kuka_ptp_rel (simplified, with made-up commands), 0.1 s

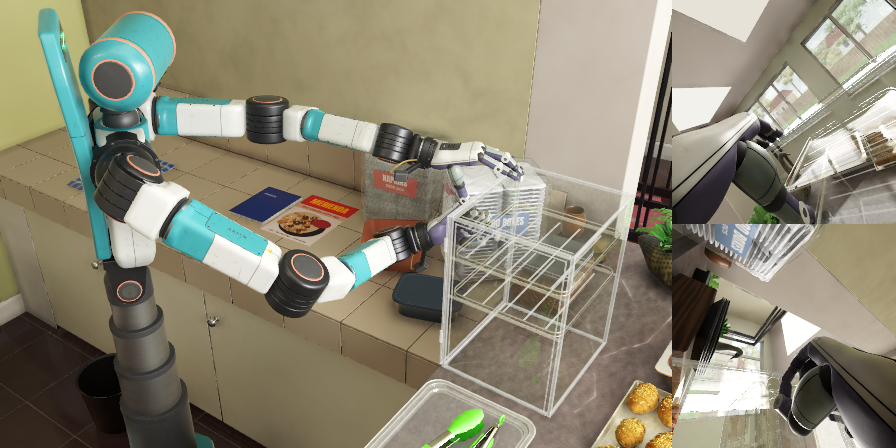R joints 58 30 -71 70 -55 -64 47, 749 -272 192, 59 -81 0, 70 51 50, 0, tips 17 43 102, 20 51 101, 7 33 70, -8 29 64, -17 31 57. L joints 90 -15 -84 42 24 -24 59, 716 -305 318, 54 -40 -74, -59 44 -68, 93, tips 15 10 122, 21 -103 119, 4 -107 123, -13 -105 120, -28 -102 98. Torso joints 381. Camera 30 -1411 983, 27 82 -50, 94 -33 -3

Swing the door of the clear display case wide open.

R: SET_thumb({thumb_x -0.1, thumb_y 1.3, thumb_z 0.3})
L: GRIP(84.6)
